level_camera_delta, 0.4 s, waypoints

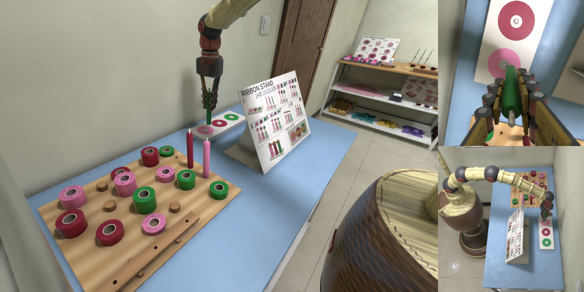R -24 334 805, 1 100 -1, 93 -1 -37, 19. Base. Camera 1262, 3 55 83, 100 -5 0

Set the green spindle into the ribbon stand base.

R563510606500444501493 B500500500
